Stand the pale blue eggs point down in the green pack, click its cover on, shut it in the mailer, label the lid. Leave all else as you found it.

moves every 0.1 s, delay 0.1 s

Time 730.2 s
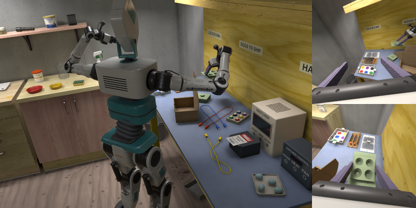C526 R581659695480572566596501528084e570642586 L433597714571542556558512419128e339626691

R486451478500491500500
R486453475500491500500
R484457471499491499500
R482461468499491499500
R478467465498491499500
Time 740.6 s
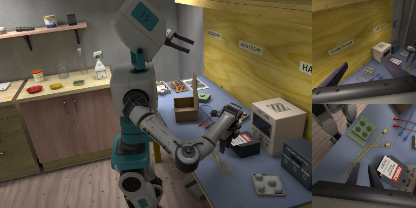C526 R564697514496595532575481564032e511650445 L541597635587542476468512406128e468626697

R537503462490487492500
R536504463490486493500
R536506464490486493500
R536508463490486493500
R536509463489486494500
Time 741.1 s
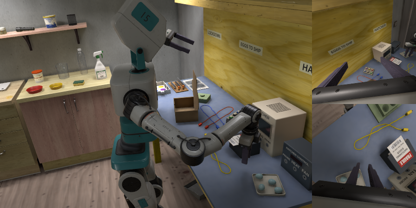C526 R583699493503599515553486584032e516646447 L541597635587542476469512406128e468626697

R534510466489487495500
R531512470490488495500
R523510477493491496500
R516507485495494497500
R508504493
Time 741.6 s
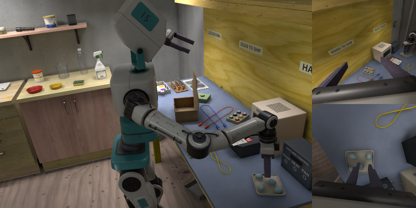C526 R600705474510600498530499595032e523643453 L541597635587542476469512406128e468626697

R502501499499499499500
hold
R500500500
R500501500
R500505500
